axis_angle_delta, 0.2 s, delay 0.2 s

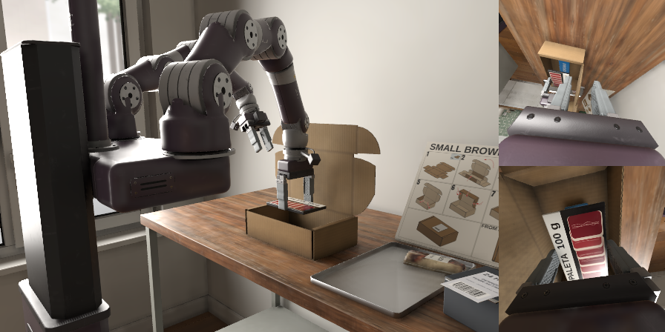R 486 0 113, 0 0 -100, -100 0 0, 90. L 579 245 241, -4 -53 -84, 100 -1 -4, 38. Base. Camera -330 -828 411, 61 78 -16, 78 -62 -3

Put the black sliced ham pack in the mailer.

right position: 0.0 -0.2 -7.5; rotation: 0.39 -0.42 -0.82 0.6; gripper: 8.7
left position: 0.1 0.0 -0.1; rotation: 0.83 0.55 -0.09 0.1
base: 0.0 0.0 0.0
